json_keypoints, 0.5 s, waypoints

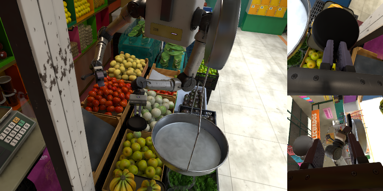R 411 -250 1232, 64 77 0, 0 0 -100, 50. L 488 62 1175, 70 40 -59, 50 -87 0, 11. Base. Camera 1205 476 1911, -71 -38 -59, -50 86 5
{"right": {"points": [333.7, -342.4, 1232.5, 410.8, -250.3, 1266.9, 410.6, -250.5, 1197.2]}, "left": {"points": [404.3, 13.8, 1245.4, 496.2, 48.6, 1174.9, 480.6, 75.7, 1174.8]}, "base": [0.0, 0.0, 0.000]}

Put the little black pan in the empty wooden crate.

{"right": {"points": [333.7, -342.2, 1232.0, 410.6, -250.1, 1266.8, 410.5, -250.1, 1197.1]}, "left": {"points": [403.7, 13.9, 1245.6, 493.0, 53.6, 1175.2, 483.0, 71.0, 1175.2]}, "base": [9.9, -34.0, -0.300]}
